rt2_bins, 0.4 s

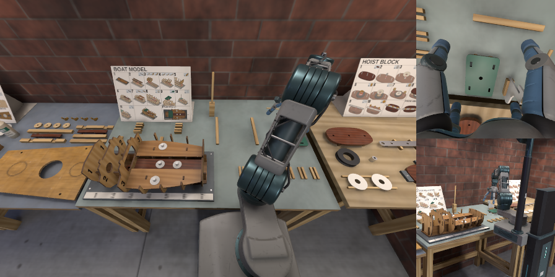R 578 -217 96, 0 1 -100, 79 -61 0, 160, tips 0 -94 157, 94 0 157, 0 94 157, -93 0 158. Base. Head 0 52. Camera 16 163 665, 62 0 -78, 0 -100 0

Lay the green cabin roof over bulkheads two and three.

0 122 86 100 128 130 104 0 128 128 128 128 128 128 128 128 128 128 128 128 128 128 128 128 128
